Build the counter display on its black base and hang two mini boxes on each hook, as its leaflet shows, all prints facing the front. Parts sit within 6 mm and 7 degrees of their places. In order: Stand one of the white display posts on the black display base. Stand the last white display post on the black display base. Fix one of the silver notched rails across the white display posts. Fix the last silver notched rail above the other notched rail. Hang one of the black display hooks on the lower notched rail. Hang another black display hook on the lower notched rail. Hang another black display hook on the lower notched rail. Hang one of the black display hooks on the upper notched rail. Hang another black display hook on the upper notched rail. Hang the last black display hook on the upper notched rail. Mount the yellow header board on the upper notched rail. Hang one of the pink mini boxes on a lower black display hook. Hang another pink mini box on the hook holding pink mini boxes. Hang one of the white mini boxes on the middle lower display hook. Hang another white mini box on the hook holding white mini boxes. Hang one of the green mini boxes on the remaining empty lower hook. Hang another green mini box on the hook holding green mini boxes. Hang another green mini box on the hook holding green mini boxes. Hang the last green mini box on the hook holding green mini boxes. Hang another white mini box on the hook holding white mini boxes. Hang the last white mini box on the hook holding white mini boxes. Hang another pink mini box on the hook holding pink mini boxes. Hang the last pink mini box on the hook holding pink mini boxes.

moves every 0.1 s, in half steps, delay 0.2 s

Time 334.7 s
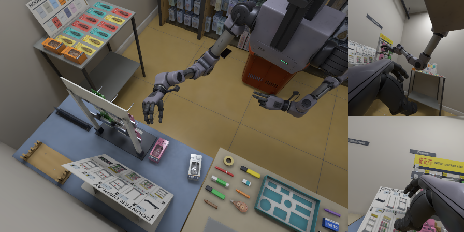C561 R480713355503552415454425453066t515506624i524587625m505587626r489540566l473538559e545737459 L625756421447547571582550528063t515492624i524414626m505414625r489460566l473462559e727709433

R537518461510474524500
R535518463508474524500
R535520465508474526500
R535520465508472526500
R535520465508472524500
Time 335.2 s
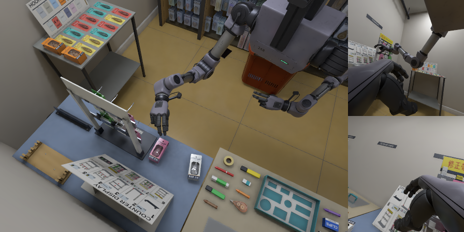C561 R491718345509561421485423438066t515506624i524587625m505587626r489540566l473538559e544735450 L625756421447547571582550528063t515492624i524414626m505414625r489460566l473462559e727709433

R533520467508472524500
R533520469506474524500
R533520469506472526500
R533520471506472526500
R531520471506472524500
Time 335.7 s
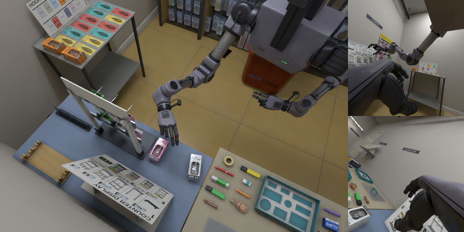C561 R500724336513569429520428434066t515506624i524587625m505587626r489540566l473538559e543730440 L625756421447547571582550528063t515492624i524414626m505414625r489460566l473462559e727709433

R531522473504472524500
R531522473504472524500
R533522473504472524500
R532520475504474524500
R532522477504472524500
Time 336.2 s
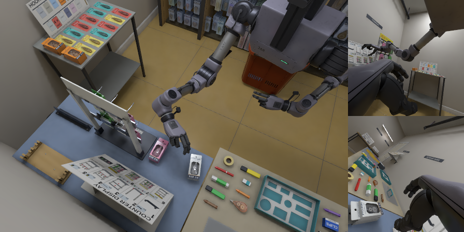C561 R509730329514575436553439441066t515506624i524587625m505587626r489540566l473538559e543724429 L625756421447547571582550528063t515492624i524414626m505414625r489460566l473462559e727709433

R532522479504472524500
R530524479504472524500
R530526481504472524500
R530526481504472524500
R528528483504474524500
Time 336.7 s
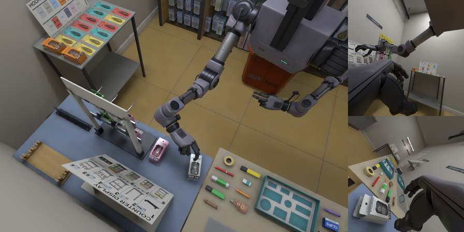C561 R518737323512580442579457457066t515506624i524587625m505587626r489540566l473538559e545716418 L625756421447547571582550528063t515492624i524414626m505414625r489460566l473462559e727709433

R526532486504474524500
R524536490504472526500
R520536492504474524500
R514536496502480520500
R508530500502486516500
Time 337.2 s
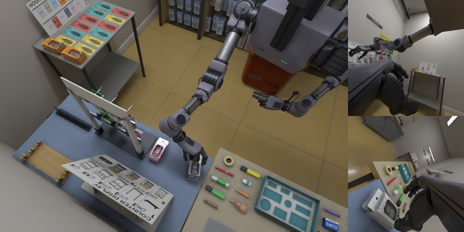C561 R525746319508585447595478479066t515506624i524587625m505587626r489540566l473538559e547707409 L625756421447547571582550528063t515492624i524414626m505414625r489460566l473462559e727709433

R504520500502490510500
R502510500500494506500
R500504500
hold
hold
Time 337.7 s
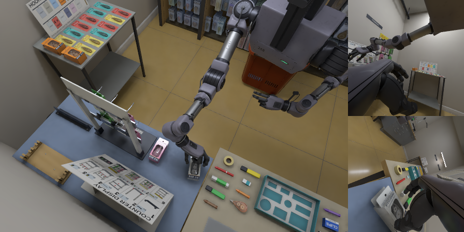C561 R526752319504586449599489489066t515506624i524587625m505587626r489540566l473538559e548703405 L625756420447547571582550528063t515492624i524414626m505414625r489460566l473462559e727709433

hold
R498520498502500502500
R498538500
R500538500
R500532500
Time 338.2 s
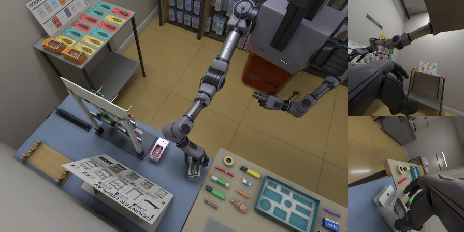C561 R526755319503586449599490489066t515506624i524587625m505587626r489540566l473538559e548702405 L625756421447547571582550528063t515492624i524414626m505414625r489460566l473462559e727709433

R500516500
R500506500
hold
Rt500502500i500498500m500498500
Rt500505500i499495500m500495500
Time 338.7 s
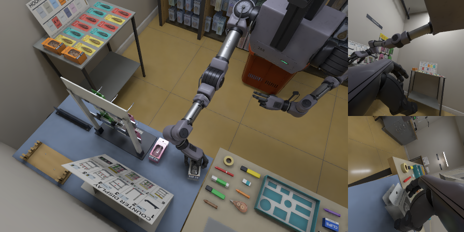C561 R526761319503586449599490489066t515506624i524587625m505587626r489540566l473538559e546699404 L625756421447547571582550528063t515492624i524414626m505414625r489460566l473462559e727709433

Ri499495500
Rt500505500i499495500m500495500
Rt500504500i500495500m500495500
Rt500504500i500495500m500495500
Rt501501500i500499500m500499500
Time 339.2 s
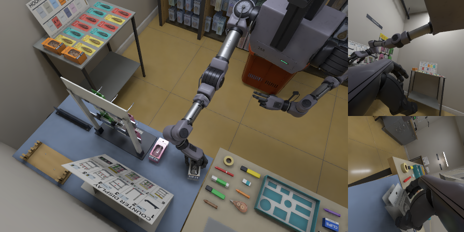C561 R526761319503586449599490489055t515511624i524581625m505581626r489540566l473538559e546698404 L625756421447547571582550528063t515492624i524414626m505414625r489460566l473462559e727709433

Rt501507500i500498500m500498499r500500499l500500499
Rt501513499i500496500m500495499r500500497l500500497
Rt501516498i500494499m500493498
Rt501514498r500500497
Rt501515498i499491499m500491498r500500497l500500498
Rl500500498
Rr500500497l500500498
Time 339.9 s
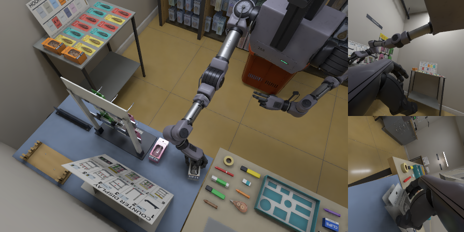C561 R526761319503586449599490489051t515514624i523580625m505580625r489540562l473538556e546698404 L625756421447547571582550528063t515492624i524414626m505414625r489460566l473462559e727709433

Rl500501498
R500498500r500501497l500501498
R500484500
R500472500r500501498l500501498
R500468500
R498468500500502498500
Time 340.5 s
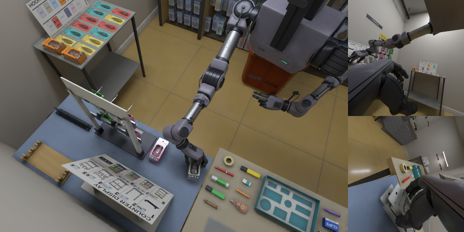C561 R526758319503586449599490489051t515513624i523579625m505579625r488541557l473539553e547700404 L625756421447547571582550528063t515492624i524414626m505414625r489460566l473462559e727709433

R498470500500508494500t500515498i500493499r500501499l500501499
R496474500500512490500
R490472502502518486500
R486468504502524482500
R482470506500528480500
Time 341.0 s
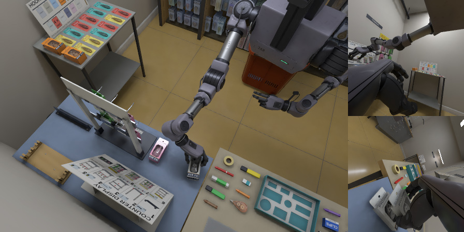C561 R526750319504586449597485482051t514513624i523579625m505579625r488542556l472540551e549704406 L625756421447547571582550528063t515492624i524414626m505414625r489460566l473462559e727709433

R478476510498530478500
R476482512498532480500
R476484514500532480500
R476488516500530480500
R474490516498530480500
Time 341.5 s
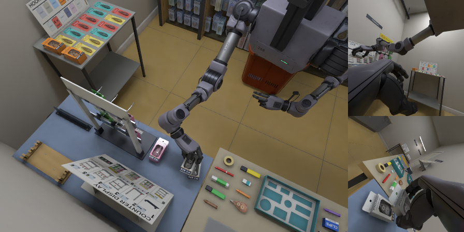C561 R520743321506585448584468457051t514513624i523579625m505579625r488542556l472540551e548713413 L625756421447547571582550528063t515492624i524414626m505414625r489460566l473462559e727709433

R472492519498532480500
R472492521498532480500
R472492523498532482500
R472494525498532482500
R474494524498530480500t502515498r500501500
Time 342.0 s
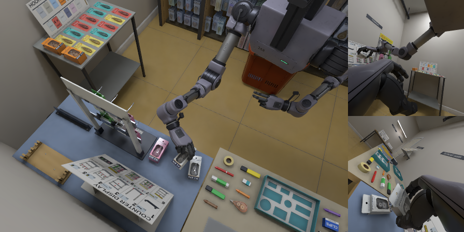C561 R513740326506583445560453435051t514513624i523579625m505579625r488542556l472540551e549722422 L625756421447547571582550528063t515492624i524414626m505414625r489460566l473462559e727709433

R472494527498532480500
R472494527498532482500
R473496529498532482500
R475496528496530480500
R473496529496530480500
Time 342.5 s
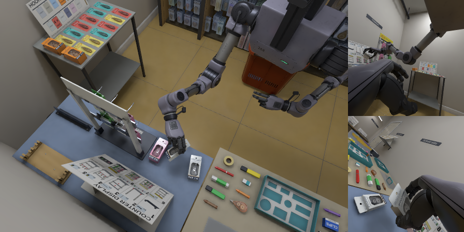C561 R505738333504581442528444422051t515513624i523579625m505579625r488543556l472540551e551730432 L625756421447547571582550528063t515492624i524414626m505414625r489460566l473462559e727709433

R473496531496532482500
R473496533496532482500
R475496532496530480500
R473496533494530480500
R471496535494530482500
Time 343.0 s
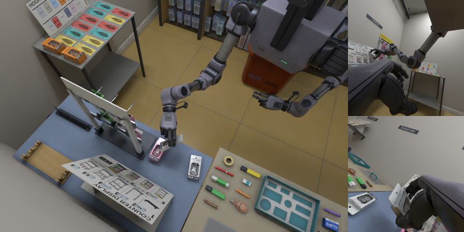C561 R498737342501579438494438422051t515513624i523579625m505579625r488543556l472540551e554736441 L625756421447547571582550528063t515492624i524414626m505414625r489460566l473462559e727709433

R473498537494530482500
R473498539494532480500
R473498539494532480500
R473498539492530482500
R473500539492530482500
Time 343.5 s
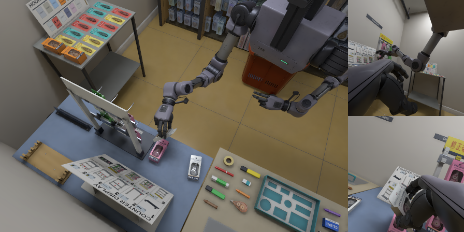C561 R490736352497575434460438432051t515513624i523579625m505579625r488543556l472540551e558740449 L625756421447547571582550528063t515492624i524414626m505414625r489460566l473462559e727709433

R471498543492532482500
R471498543492530482500
R469500543490530480500
R469500541490530480500
R469502541490532482500
